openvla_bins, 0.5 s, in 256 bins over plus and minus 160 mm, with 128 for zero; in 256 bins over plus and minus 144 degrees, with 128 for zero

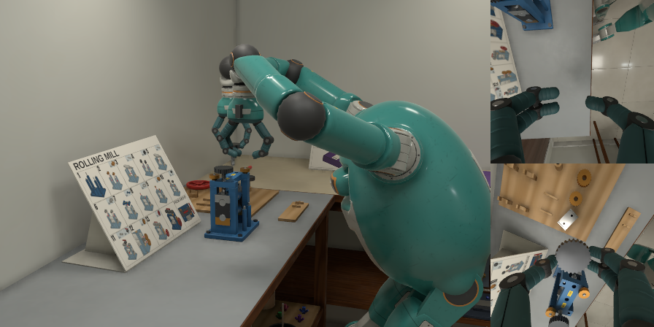R -41 -63 1839, 1 97 22, 99 -4 12, 42, tips 0 -29 145, 12 31 147, -12 28 147. L 2 -13 1416, 1 98 21, 90 8 -42, 34, tips 0 26 130, 12 -25 130, -12 -25 130. Base. Camera 1369, -1 -98 -22

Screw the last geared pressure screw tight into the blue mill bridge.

138 122 43 128 113 125 54 128 128 128 128 128 128 128 128 128 128 128 128 128 128 128 70 128 128 128 128 128 128 128 128 128 128 128 128
